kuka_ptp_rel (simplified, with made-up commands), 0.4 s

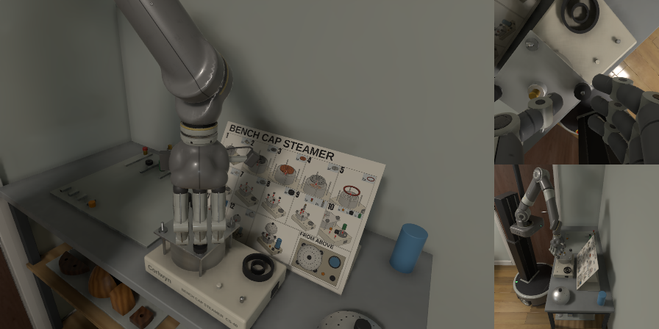R joints -29 30 -48 126 26 45 59, 476 -93 977, 1 0 -100, -43 -90 0, 35, tips 0 -30 176, 30 28 178, 0 29 179, -30 28 178. Torso joints 834. Base. Camera 282 -511 1342, 51 73 -45, 84 -54 7

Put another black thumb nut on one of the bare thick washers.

PTP_REL {A1 -2.19, A2 0.26, A3 -0.09, A4 -1.06, A5 -0.58, A6 0.95, A7 2.50}
